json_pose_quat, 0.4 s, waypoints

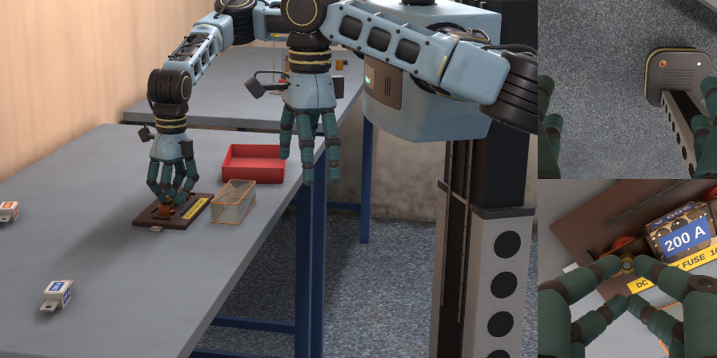R 493 -134 903, 0 0 -100, -82 -58 0, 8, tips 19 -12 131, 19 12 131, -19 5 129, -19 -6 128. L 362 360 1105, 0 0 -100, 0 -100 0, 112, tips 19 66 131, 19 -66 131, -19 -66 131, -19 66 131. Base. Camera 710 1544 1466, -23 -93 -30, -97 24 0
{"right": {"position": [0.493, -0.134, 0.903], "rotation": [0.000, 0.888, -0.459, -0.001], "gripper": 0.008, "thumb": [0.019, -0.012, 0.131], "index": [0.019, 0.012, 0.131], "middle": [-0.019, 0.005, 0.129], "ring": [-0.019, -0.006, 0.128]}, "left": {"position": [0.362, 0.360, 1.105], "rotation": [0.000, -1.000, 0.000, 0.001], "gripper": 0.112, "thumb": [0.019, 0.066, 0.131], "index": [0.019, -0.066, 0.131], "middle": [-0.019, -0.066, 0.131], "ring": [-0.019, 0.066, 0.131]}, "base": [0.000, 0.000, 0.000]}

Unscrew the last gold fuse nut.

{"right": {"position": [0.501, -0.131, 0.903], "rotation": [-0.002, 0.755, -0.656, 0.002], "gripper": 0.015, "thumb": [0.019, -0.015, 0.131], "index": [0.019, 0.015, 0.131], "middle": [-0.019, 0.008, 0.129], "ring": [-0.019, -0.011, 0.129]}, "left": {"position": [0.362, 0.360, 1.106], "rotation": [0.001, -1.000, 0.000, 0.000]}}
